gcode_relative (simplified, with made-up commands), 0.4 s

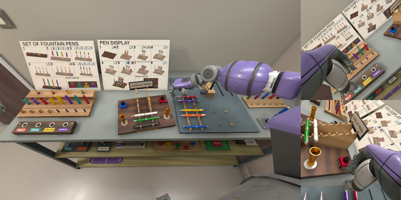R 462 -323 90, 4 3 -100, 75 66 6, 20, tips 15 29 125, 23 64 125, 7 64 126, -10 40 66. L 472 366 267, 0 0 -100, -86 50 0, 28, tips 15 -25 124, 24 -68 125, 6 -68 125, -10 -40 66. Base. Head -21 50. Camera 100 -28 590, 60 -23 -77, -36 -93 0

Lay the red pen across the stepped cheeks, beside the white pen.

T1 G91 G1 X7.3 Y-46.0 Z-10.8 A0.4 B0.2 C-28.6 S20.1
